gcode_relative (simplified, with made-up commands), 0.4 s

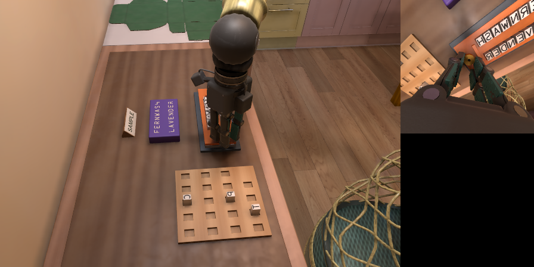R 653 94 60, 1 0 -100, -60 -80 0, 22. Camera 630 606 555, 11 -71 -70, -99 -16 1

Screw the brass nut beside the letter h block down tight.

G91 G1 X4.9 Y3.7 Z0.0 A0.0 B0.1 C-26.4 S11.2
